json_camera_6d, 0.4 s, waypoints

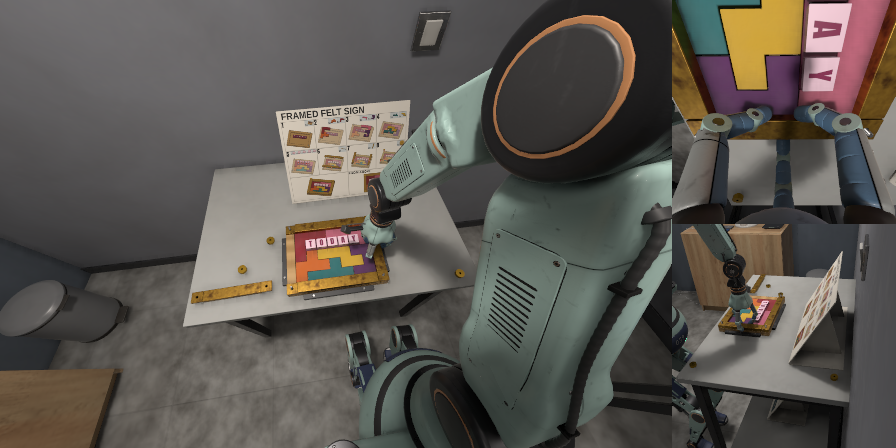R 115 66 691, 0 53 85, 38 -78 49, 35, tips 0 -24 146, 20 10 145, -26 14 147. Base. Camera 656, 0 -53 -85
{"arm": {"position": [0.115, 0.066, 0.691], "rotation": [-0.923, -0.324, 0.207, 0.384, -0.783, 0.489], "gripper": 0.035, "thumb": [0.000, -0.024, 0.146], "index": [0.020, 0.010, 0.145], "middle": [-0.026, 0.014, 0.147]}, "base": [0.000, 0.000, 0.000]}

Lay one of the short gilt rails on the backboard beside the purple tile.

{"arm": {"position": [0.115, 0.067, 0.691], "rotation": [-0.923, -0.324, 0.207, 0.385, -0.782, 0.491], "gripper": 0.038, "thumb": [0.000, -0.027, 0.146], "index": [0.023, 0.011, 0.145], "middle": [-0.028, 0.015, 0.147]}, "base": [0.000, 0.000, 0.000]}
